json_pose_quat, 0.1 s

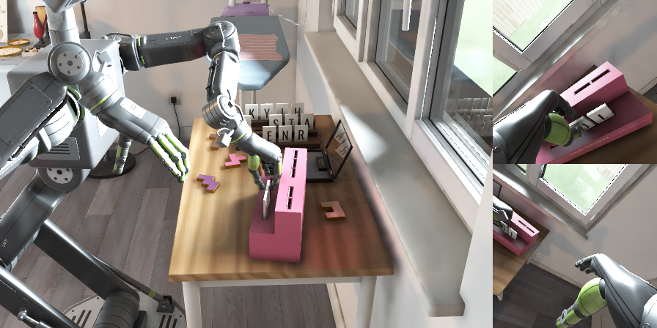R 317 -395 364, 0 0 -100, 100 0 0, 96, tips 15 -12 123, 21 106 124, 4 106 125, -13 107 122, -28 104 102. L 499 -50 133, 5 0 -100, -100 -2 -5, 3, tips 14 -34 125, 16 -60 126, 6 -44 71, -10 -40 63, -21 -39 57. Base. Camera 572 -1181 812, -10 87 -48, 99 10 -2
{"right": {"position": [0.317, -0.395, 0.364], "rotation": [0.001, -0.707, -0.707, 0.001], "gripper": 0.096, "thumb": [0.015, -0.012, 0.123], "index": [0.021, 0.106, 0.124], "middle": [0.004, 0.106, 0.125], "ring": [-0.013, 0.107, 0.122], "little": [-0.028, 0.104, 0.102]}, "left": {"position": [0.499, -0.050, 0.133], "rotation": [0.017, -0.716, 0.698, -0.015], "gripper": 0.003, "thumb": [0.014, -0.034, 0.125], "index": [0.016, -0.060, 0.126], "middle": [0.006, -0.044, 0.071], "ring": [-0.010, -0.040, 0.063], "little": [-0.021, -0.039, 0.057]}, "base": [0.000, 0.000, 0.000]}

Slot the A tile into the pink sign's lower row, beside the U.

{"right": {"position": [0.317, -0.395, 0.365]}, "left": {"position": [0.498, -0.051, 0.142], "gripper": 0.010, "thumb": [0.014, -0.029, 0.125], "index": [0.015, -0.065, 0.126], "middle": [0.006, -0.044, 0.073], "ring": [-0.010, -0.040, 0.065], "little": [-0.021, -0.039, 0.059]}}
